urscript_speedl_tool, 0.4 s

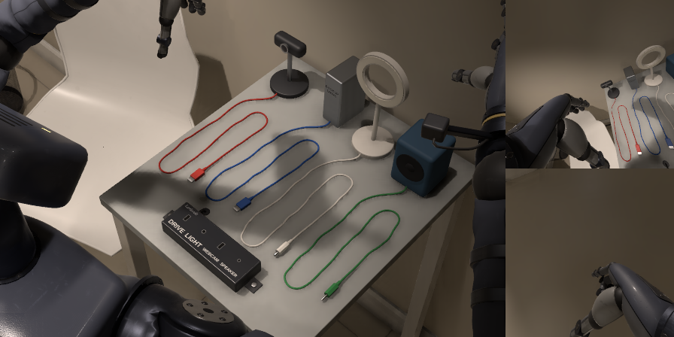R 285 624 741, -10 34 94, 45 -82 35, 72, tips 15 -12 123, 16 105 124, 6 43 74, -10 40 66, -22 39 60. L -134 753 929, 0 100 0, -43 0 -90, 96, tips 15 12 123, 21 -106 124, 4 -106 125, -13 -107 122, -28 -104 102. Camera 1090, -2 77 64, 100 2 0

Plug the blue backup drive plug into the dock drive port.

speedl(in_tool([0.103, -0.047, 0.117, -0.06, 0.84, -0.24]), a=5) # right
rq_move(65) # right
set_thumb([0.000, 0.000, 0.000]) # right
set_index([0.000, 0.000, 0.000]) # right
set_middle([0.000, 0.000, 0.000]) # right
set_ring([0.000, 0.000, 0.000]) # right
set_little([0.000, 0.000, 0.000]) # right
speedl(in_tool([0.000, 0.000, 0.000, 0.00, 0.00, 0.00]), a=5) # left
rq_move(0) # left
set_thumb([0.000, 0.000, 0.000]) # left
set_index([0.000, 0.000, 0.000]) # left
set_middle([0.000, 0.000, 0.000]) # left
set_ring([0.000, 0.000, 0.000]) # left
set_little([0.000, 0.000, 0.000]) # left
